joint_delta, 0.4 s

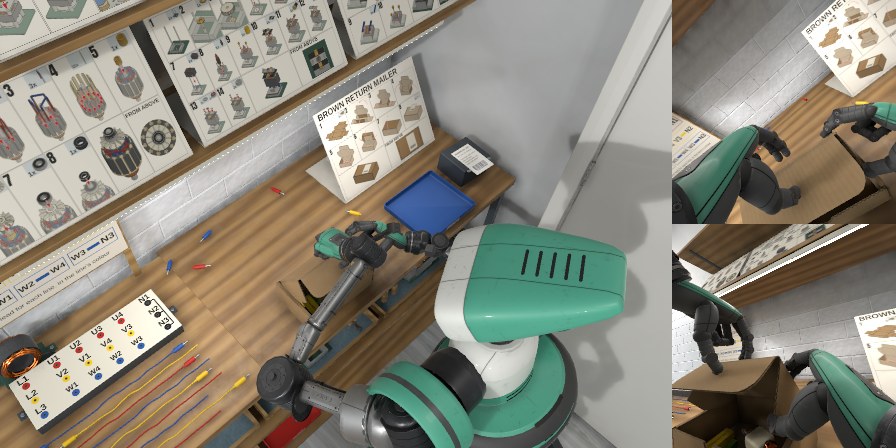R joints 0 27 -7 111 -77 25 149, 504 -104 124, 34 85 -40, 80 -5 59, 57, tips 14 14 124, 23 86 125, 6 86 125, -11 43 56, -22 42 51. L joints 69 22 -65 115 25 -99 68, 496 -15 186, 15 -1 -99, -99 4 -15, 43, tips 15 -17 125, 23 -75 125, 7 -75 125, -10 -41 66, -21 -39 60. Torso joints 236. Base. Camera -110 576 1410, 44 -43 -79, -69 -73 1

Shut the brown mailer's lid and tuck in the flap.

R504511497501496501515485t503521497i500492500m500487498r500500500l501500500 L490488505434528531473504t499504500r500500499l500500500 B500500500
